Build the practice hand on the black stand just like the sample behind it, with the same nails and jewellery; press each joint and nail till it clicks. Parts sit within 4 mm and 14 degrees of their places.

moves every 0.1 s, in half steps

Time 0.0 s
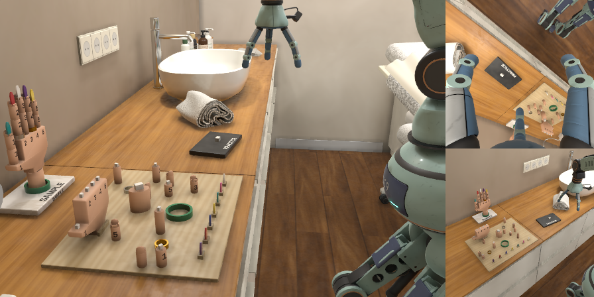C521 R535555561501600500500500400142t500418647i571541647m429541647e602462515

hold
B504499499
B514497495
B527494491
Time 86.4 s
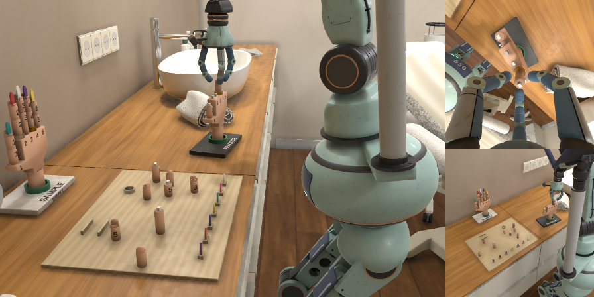C521 R498567570500600500479500598034t500475647i521512647m479512646e558460525

R494458481500494500500
R488472466499488498500t500501500i499499500m501500500
R482490447499478498500t500505499i494496498m506497498
R476508428500466500500t500501500i499499500m501500500
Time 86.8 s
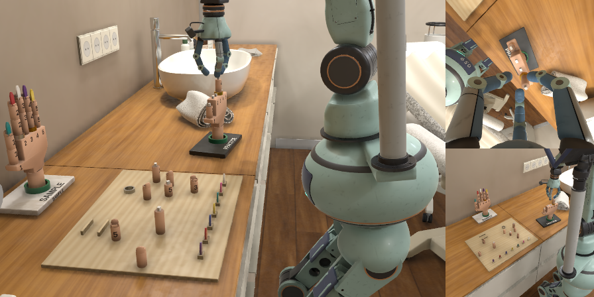C521 R495562560501600501467500594028t500478646i519511646m481511646e561459522

R473524414498456501500t500505498i493496497m506497497
R469532407498446501500t500499501i502501501m498501501
R465540402498438501500t500499501
R464546400498432501500
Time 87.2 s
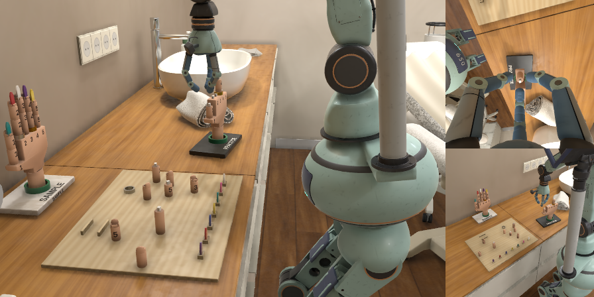C521 R488570540501600501431500572028t500478647i519511647m481511646e559459522

R467550401498426501500t500499500
R469550400498424501500
R467550401498422501500
R467550405498424501500
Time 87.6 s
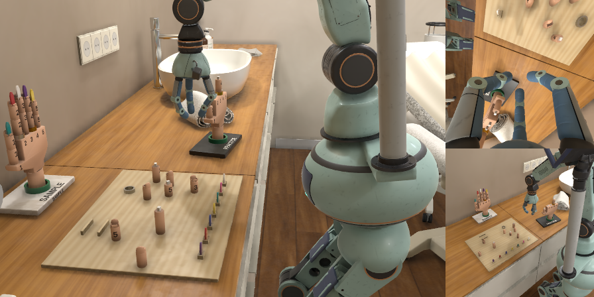C521 R481581518500600501403500522030t500477647i520511647m480511647e549462520

R469554405498426501500
R469554405496428502500
R468554409496434502500
R469554411498440501500
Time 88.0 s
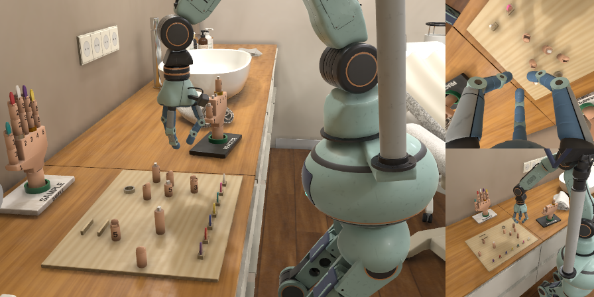C521 R474592498500600501404500471030t500477647i520511647m480511647e536468514

R473548420498452501500
R477544429498462501500
R481536445498474501500
R486528461498482501500
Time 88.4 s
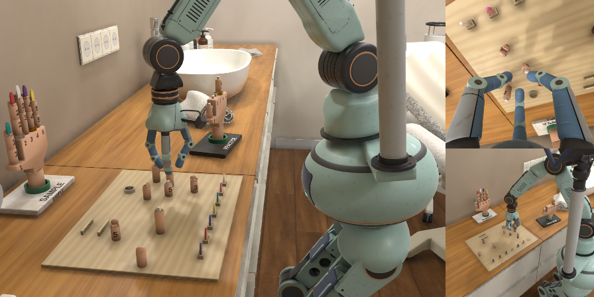C521 R469601484500600500415501447030t500477647i520511647m480511647e525475506

R492518475498488501500
R496510486
R498504494
R499502498
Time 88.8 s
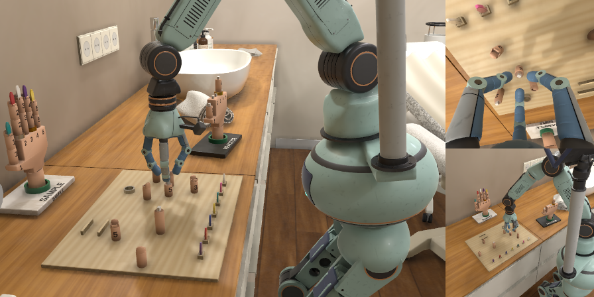C521 R468603481500600500417500444030t500477647i520511647m480511647e523477504

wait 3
R500500500500498500500
hold
hold
R500502500
